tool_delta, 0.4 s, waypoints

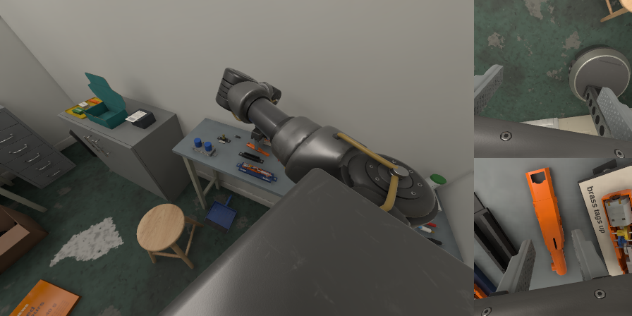R 120 599 615, 0 100 0, 61 0 80, 44. L -606 317 -175, 0 100 0, 76 0 65, 110. Base. Head -41 49. Camera 1489, 0 75 66, 100 0 0

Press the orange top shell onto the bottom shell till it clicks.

R500500525500500500500 L500500500 B500500500 E501500
